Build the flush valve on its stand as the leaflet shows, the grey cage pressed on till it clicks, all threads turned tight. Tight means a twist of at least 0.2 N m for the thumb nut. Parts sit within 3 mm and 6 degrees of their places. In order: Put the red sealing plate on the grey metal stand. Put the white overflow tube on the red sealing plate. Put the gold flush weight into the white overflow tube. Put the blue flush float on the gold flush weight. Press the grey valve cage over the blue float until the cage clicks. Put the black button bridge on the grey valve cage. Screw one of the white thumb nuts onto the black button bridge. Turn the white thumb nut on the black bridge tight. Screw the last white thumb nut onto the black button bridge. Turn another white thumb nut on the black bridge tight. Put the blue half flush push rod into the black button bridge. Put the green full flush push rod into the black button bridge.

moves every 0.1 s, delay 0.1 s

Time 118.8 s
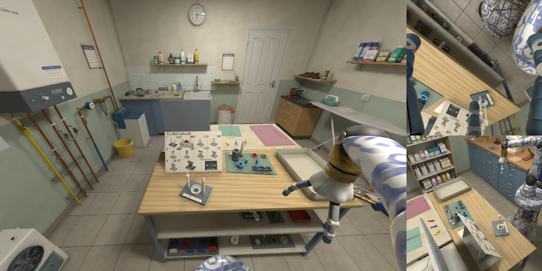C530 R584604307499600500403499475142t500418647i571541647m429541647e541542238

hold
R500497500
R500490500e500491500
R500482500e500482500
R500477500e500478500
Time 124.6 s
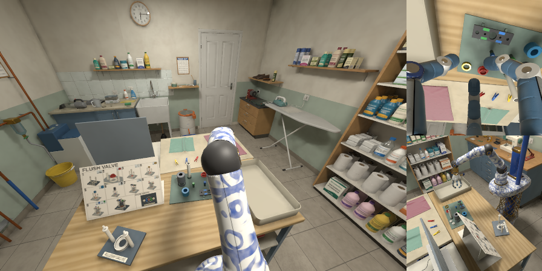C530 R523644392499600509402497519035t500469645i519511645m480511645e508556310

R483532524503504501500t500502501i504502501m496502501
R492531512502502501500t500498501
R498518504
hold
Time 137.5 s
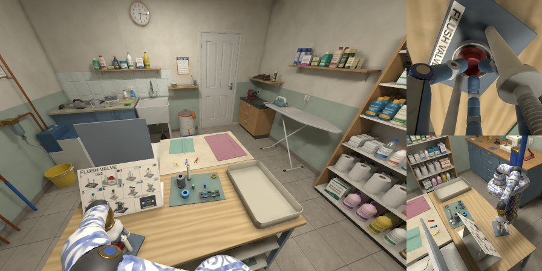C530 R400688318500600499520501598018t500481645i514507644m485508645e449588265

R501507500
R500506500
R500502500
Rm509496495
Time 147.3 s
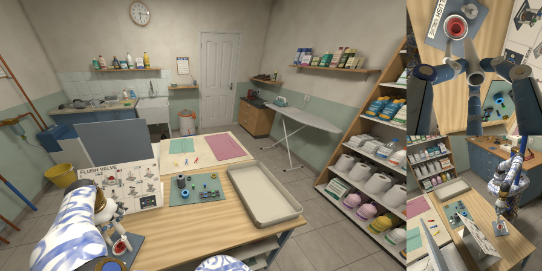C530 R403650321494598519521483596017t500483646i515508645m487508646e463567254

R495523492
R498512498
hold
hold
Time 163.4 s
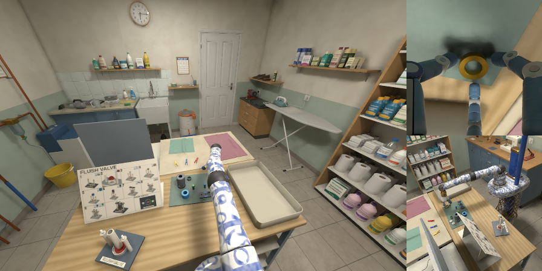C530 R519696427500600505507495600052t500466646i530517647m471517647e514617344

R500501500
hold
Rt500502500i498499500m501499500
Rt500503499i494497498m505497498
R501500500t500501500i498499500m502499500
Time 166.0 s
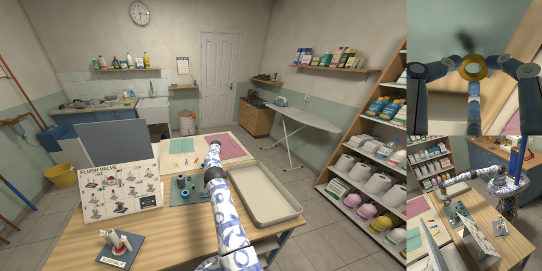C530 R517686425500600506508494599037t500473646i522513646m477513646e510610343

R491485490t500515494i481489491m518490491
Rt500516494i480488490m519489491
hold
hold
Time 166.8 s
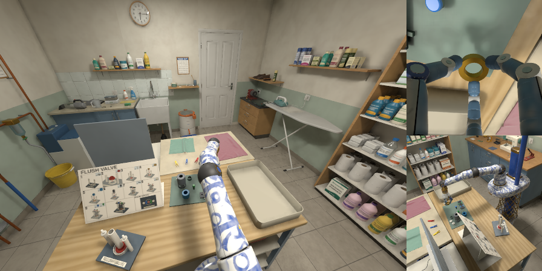C530 R514681422500600505509495599036t500474646i522513646m477513646e504601340

R498499499 B500539500
B500543500
B500542500
B501536500
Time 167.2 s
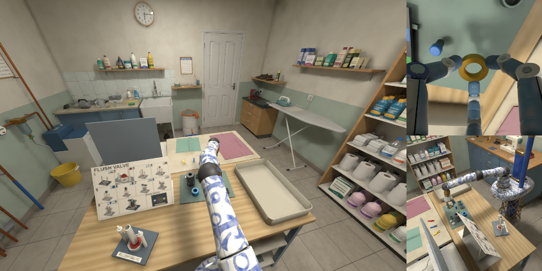C530 R515681422500600505508495600036t500474646i522513646m477513646e506601340

B501527500
B500514500
Rt500515493m520490491
hold
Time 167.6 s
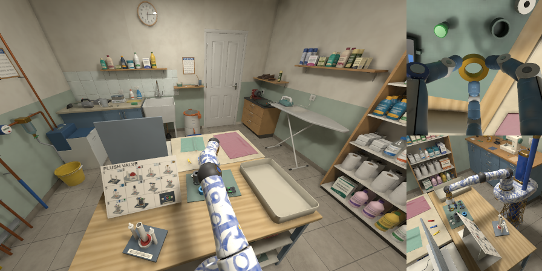C530 R515681422500600505508495600036t500474646i522513646m477513646e505601340

hold
hold
hold
hold
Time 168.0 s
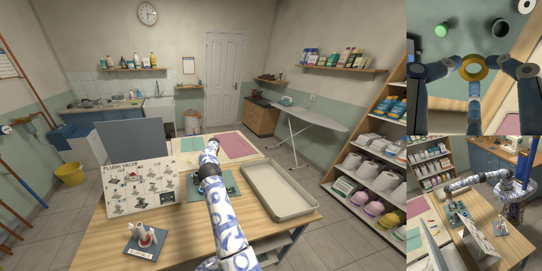C530 R515681422500600505508495600036t500474646i522513646m478513646e504601340

R497485497
R493472492
R484469480500501500500
R473475470
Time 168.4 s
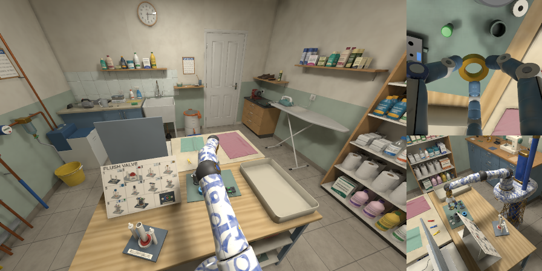C530 R512673420500600506509494599036t500474646i522513646m478513646e503597338

R466481463499501500500
R465486460499502500500
R464488458e469472464
R464489458499501499500
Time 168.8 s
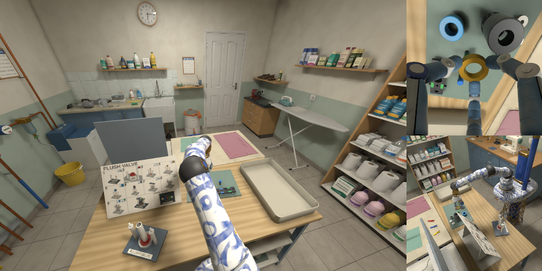C530 R499666404499600506511494599036t500474646i522513646m478513646e490581325

R463489459499501499500
R464489459499502500500
R464488458499502500500
R463488458e485484462
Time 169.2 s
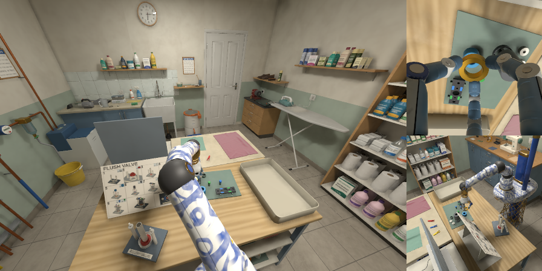C530 R483661387500600506513494599036t500474646i522513646m478513646e480570309

R463488459499501499500e486486462
R464489460499502499500e489487464
R465489459499502500500e492488465
R464489459
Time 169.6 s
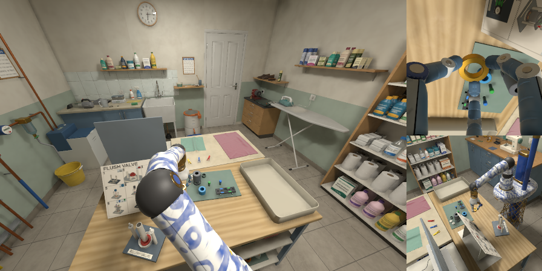C530 R467656369500600506516494599036t500474646i522513646m478513646e475563292

R464489459499501500500
R465489460499502500500
R465489459
R465489459500501500500e497496469
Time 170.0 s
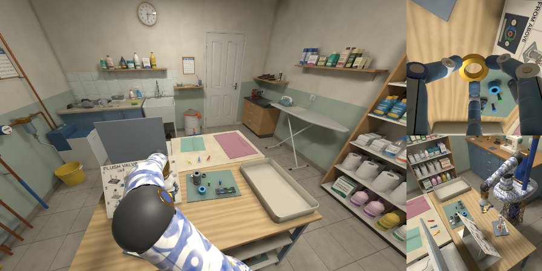C530 R452652352500600506518494598036t500474646i522513646m478513646e473559278

R465489460500502500500
R464490459
R465494460499501500500
R467500462499501500500
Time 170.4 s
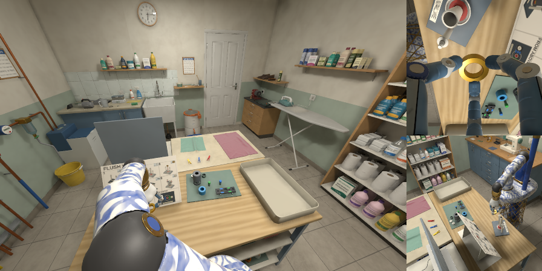C530 R437648334500600506520494598036t500474646i522513646m478513646e473557264

R477514473
R487524486
R495518496
hold
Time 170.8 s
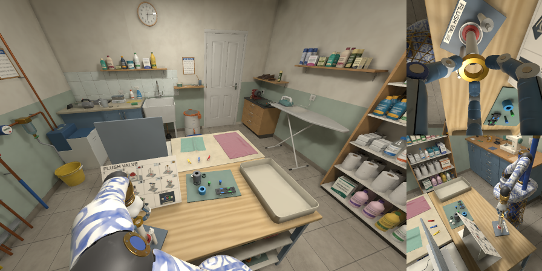C530 R428654325501600505521495598036t500474646i522513646m478513646e470560259

hold
R501499500t500515494i480489490m519489490
hold
R500501500e498503497
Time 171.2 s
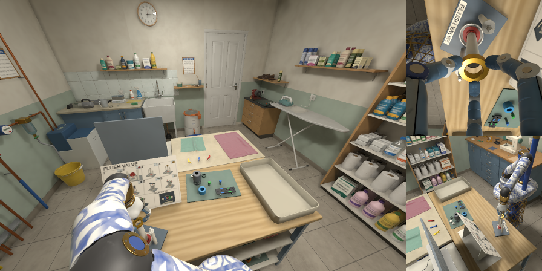C530 R428655325500600505521495598036t500474646i522513646m478513646e469560259

R500504500500501501500
R500508500
R500511500
R500516500
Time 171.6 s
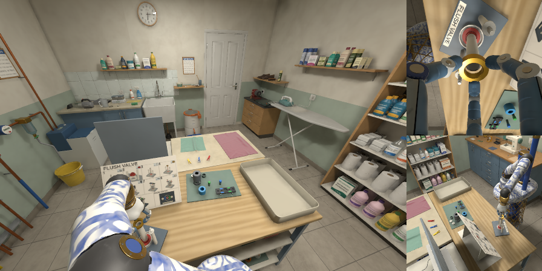C530 R428657325499600505522495598036t500474646i522513646m478513646e468561258

R500521500
R501528499
R501533500
R501535500
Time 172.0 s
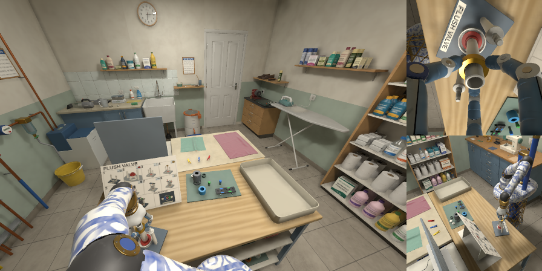C530 R428668324500600505522495598036t500474646i522513646m478513646e465564260

R501534500
R501528500
R500519500e492510501
R500510500
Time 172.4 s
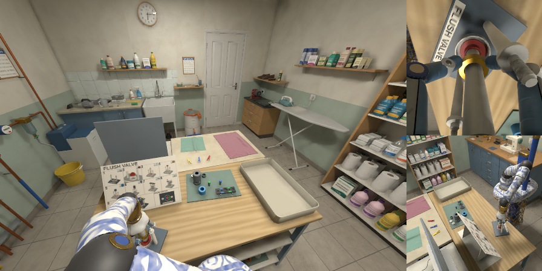C530 R428681325500600505522495597036t500474646i522513646m478513646e460570263

hold
hold
hold
Rt500511496i484492493m515492493
Rt500504499i494497498m505497498
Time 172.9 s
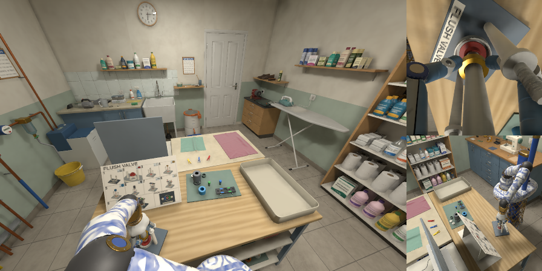C530 R428683325500600506522495597036t500474646i522513646m478513646e459572263

Rt500499500i501500500m499500500
Rt500499500i501500500m499501500
Rt500499500i502501500m499501500
Rt500498500i502501500m499501500
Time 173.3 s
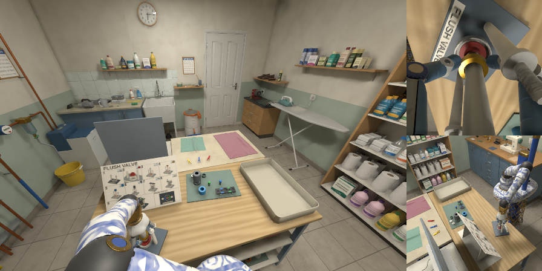C530 R428683325500600506522495597040t500472646i523514647m476514646e459572263

Rt500497500i504502500m497502500
hold
Rt500498500
Rm498501500
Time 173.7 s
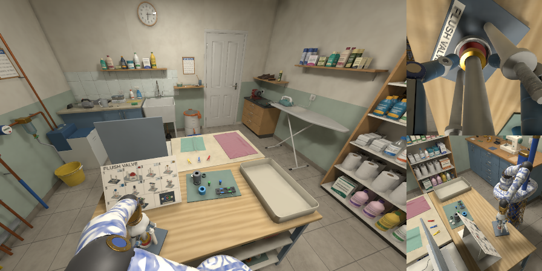C530 R428683325500600506522495597046t500469646i527515647m474515646e459572263

R501498500
R501489500i501500500
R500478500
R500467500
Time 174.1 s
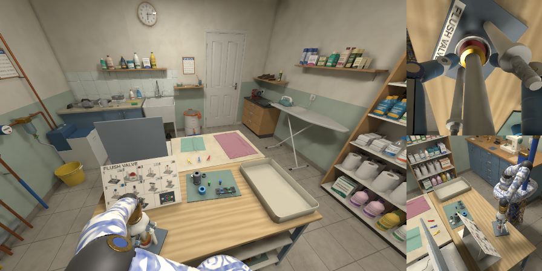C530 R428679325500600506522495597049t500468646i528516647m472516646e460571262

R501461500
R501458500
R502457502t500496500i503502500m497501500e515485492
R509459510t500495500i504503500m496502500
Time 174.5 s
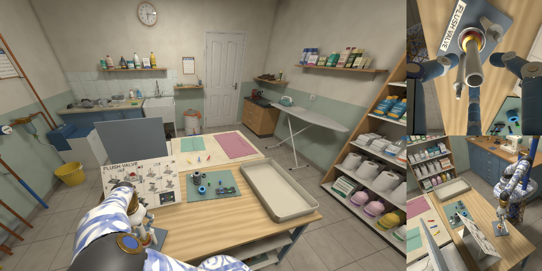C530 R428662325499600506522495598049t500468646i528516647m472516646e466563260

R518466519500499499500
R527484529t500498500
R533503535499499500500
R536513538
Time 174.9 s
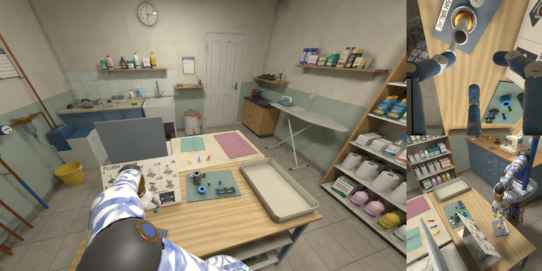C530 R437652334499600505521495598058t500463646i532519647m468518646e472558262

R537514538499499499500
R537514538e497508530
R536515538e497509531
R536514538500499500500e500509533
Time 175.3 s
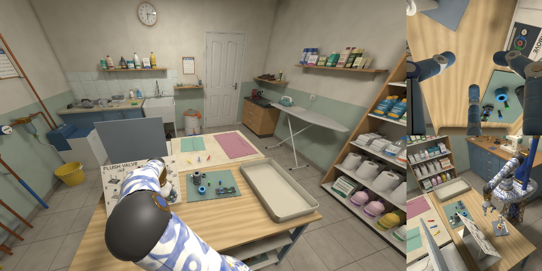C530 R453658350500600504519496598058t500463646i532519647m468518646e472559275

R537514538499499500500e503510535
R537514538e504512536
R536514537e506513536
R536514537500499500500e508515537
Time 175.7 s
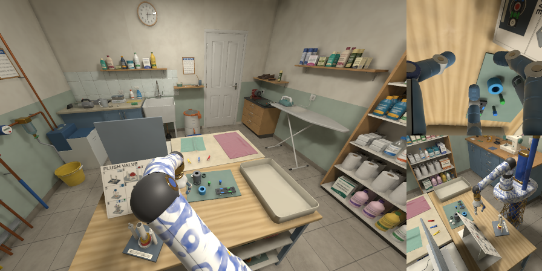C530 R469665366500600502518498598058t500463646i532519647m468518646e473564291

R537514538e510517537
R537514539500499500500e512519538
R536515538e514520538
R534519535500500500500e515523536
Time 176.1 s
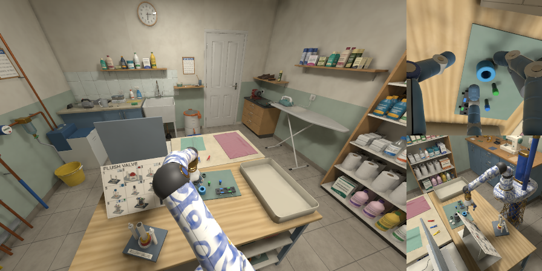C530 R485671383500600500517499599058t500463646i532519647m468518646e477572307

R530524531500499500500e515525533
R520529521e510523525
R510529511e504519516
R503519503
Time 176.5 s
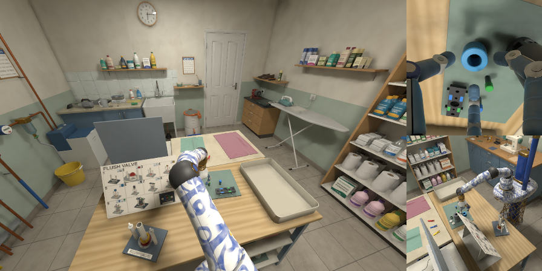C530 R496682393500600499516501599058t500463646i532519647m468518646e483582321

hold
hold
hold
R500500500
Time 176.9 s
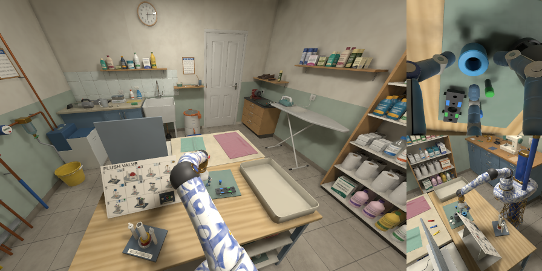C530 R496685394500600500516500599058t500463646i532519647m468518646e483585323

hold
R501503500
R502508500
R502512500
R500512500
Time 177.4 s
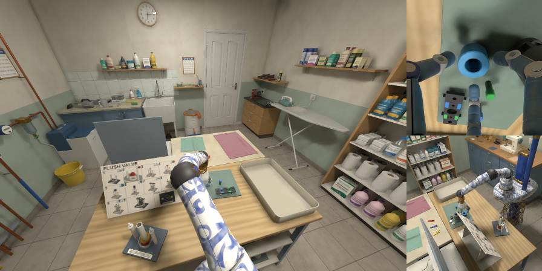C530 R497688394501600500516500599058t500463646i532519647m468518646e483585323

R500509500
hold
hold
hold
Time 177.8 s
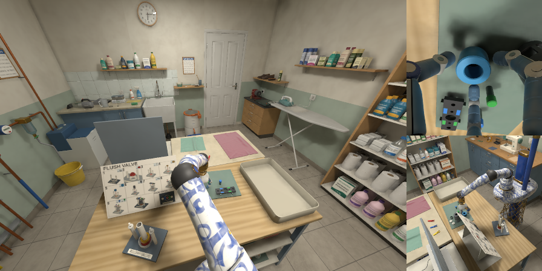C530 R497691394501600500516500599058t500463646i532519647m468518646e483587325

R500500500t500502500i497498500m502499500
Rt500504500i495497500m504498500
Rt500504500
Rt500504500i495497500m504498500
Rt500504500i495497500m504498500
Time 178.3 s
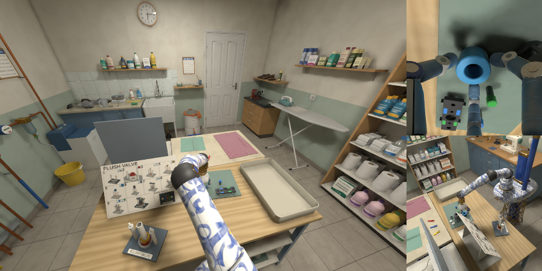C530 R497691394501600500516500599050t500467646i528516647m471517646e483587325

Rt500504501i495497500
Rt500500501i499499499m501500500
Rt500506498i491495496m508496497
Rt500512495i483490493m516491494
Rt500517493i479488490m521488491
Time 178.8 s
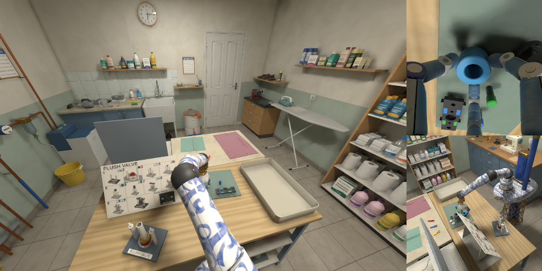C530 R497691394501600500516500599045t500469647i525515647m473516646e483587325

R500499500
R500496500t500515494
R499490499
R496477495
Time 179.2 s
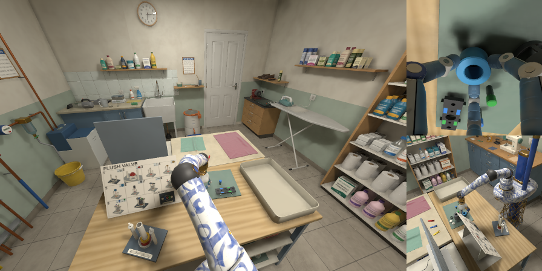C530 R497690394500600500516500599043t500470646i524514646m474515646e483587324

R491465490
R481464480
R471470470499501500500e484475467
R465476464e482478463
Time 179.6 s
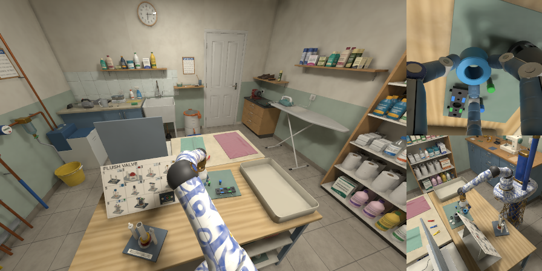C530 R493678390500600501516499599043t500470646i524514646m474515646e482578317

R462479461499501500500e484478461
R463480461e487480462
R463480462
R463481463
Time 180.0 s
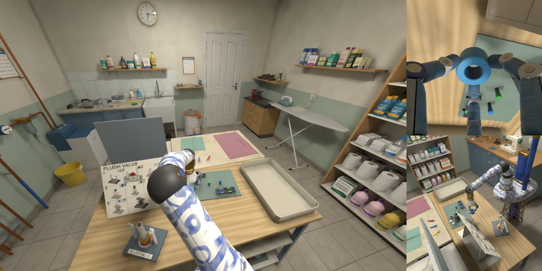C530 R477668374500600501517499598043t500470646i524514646m474515646e475568301

R463480462500501500500
R464480462
R463480461e496490465
R463481462499501499500
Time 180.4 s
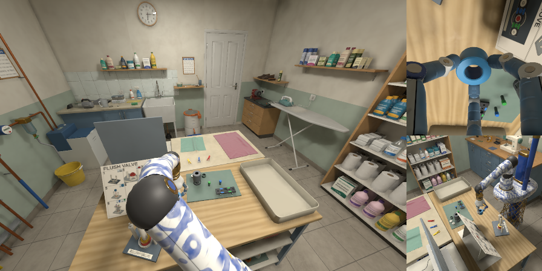C530 R461660358500600501518499598043t500470646i524514646m474515646e473561285

R463481462
R464480462
R464480462
R464481463499501500500
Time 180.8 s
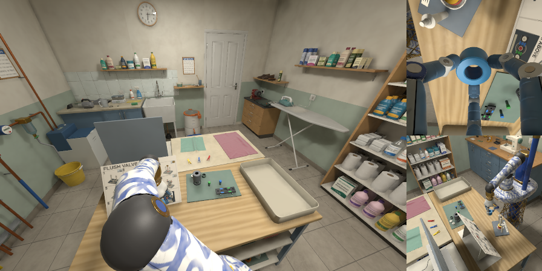C530 R445651341500600501519499598043t500470646i524514646m474515646e473558271

R465484465e499500477
R472497471e494505482
R481511480
R491511491
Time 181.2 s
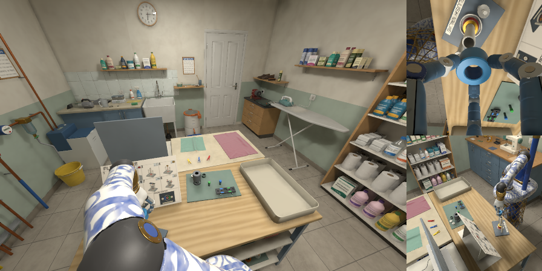C530 R431646327500600501520499598043t500470646i524514646m474515646e472557261

hold
R500500500500500501500
hold
hold
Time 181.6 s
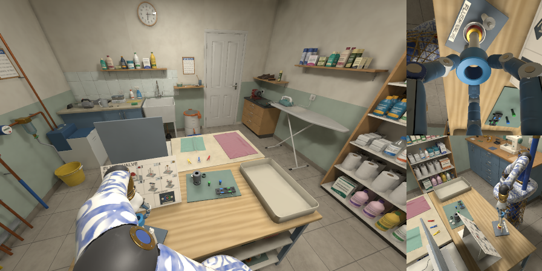C530 R428649325500600501520499598043t500470646i524514646m474515646e471559260

R499504500
R498508500
R498511500
R499513500
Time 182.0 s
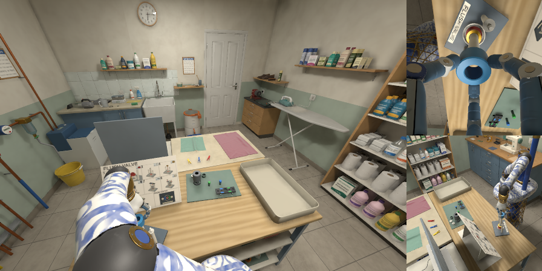C530 R428650325500600501520499598043t500470646i524514646m474515646e470559260

R500518500
R500524500
R500530501
R500536500
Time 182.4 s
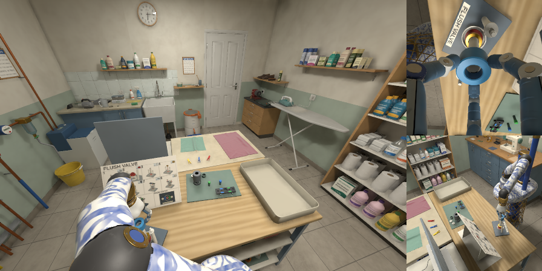C530 R427658325500600501520499598043t500470646i524514646m474515646e467562262

R500539500e485516505
R500538500e485517505
R501531500e489514505
R501523500e492511505
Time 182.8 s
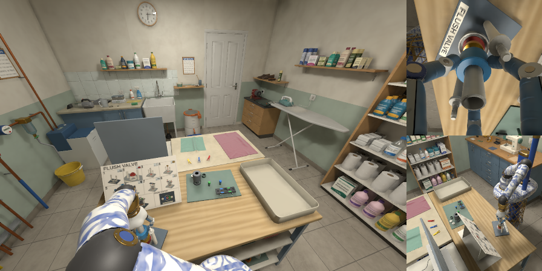C530 R428675325500600501520499598043t500470646i524514646m474515646e461569264

R500512500
Ri480489491m521490491
hold
R500500500
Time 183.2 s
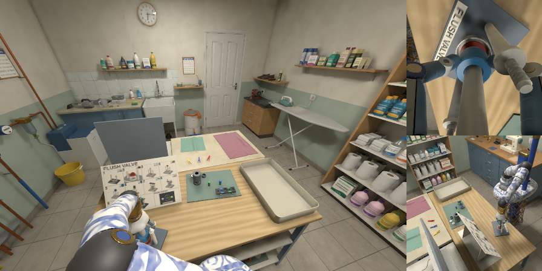C530 R428681325500600501520499598043t500471646i524514646m474515646e459572265

Rt500511496i485492494m516492494
Rt500504499i495497499m505497499
Rt500499500i501500500m499500500
Rt500499500i501500500m499501500
Rt500498500i501501500m499501500
Rt500498500i502501500m499501500
Rt500497500i503502500m498501500
Rt500498500m498501500
Ri503502500
Rt500499500
R500498500
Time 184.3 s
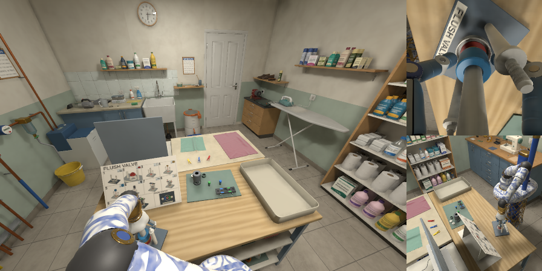C530 R428681325500600501520499598053t500466646i529517647m470517646e459571265

R500490500i501500500
R500480500t500499500m499500500
R501470500
R501464500
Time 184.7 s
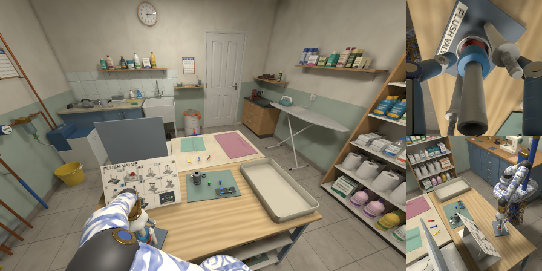C530 R428677325500600501520499598055t500465646i531518647m470517646e461569264

R501461500
R501458502t500497500i503502500m497502500e513487494
R503454505t500494500i505503500m495503500e513487496
R506452510i505503500m495503500
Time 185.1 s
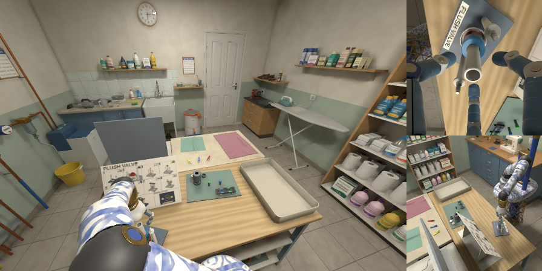C530 R428660325499600501520499598057t500463646i531518647m468518646e467562262

R514457520
R521467531
R526481540
R529493544
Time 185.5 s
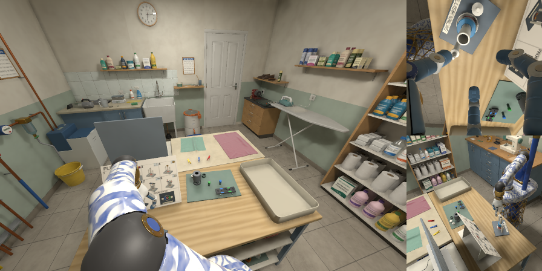C530 R433642333499600501520499598067t500458646i536521647m464521646e473557265

R530500545
R530502546e497509530
R530503546e497511531
R531504546
